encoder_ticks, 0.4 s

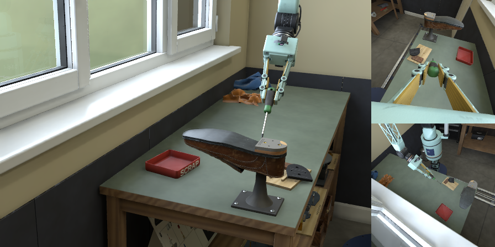R joints 9 42 136 91 45 -1, 602 153 991, 15 70 -70, 98 -17 5, 31. Torso joints 213. Base. Camera 692 1876 1429, 12 -94 -31, -99 -13 2
2150,2522,3599,3088,2565,2034,31,213,0,0,2048

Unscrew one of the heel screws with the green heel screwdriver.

2029,2410,3545,2939,2474,2277,0,213,0,0,2048
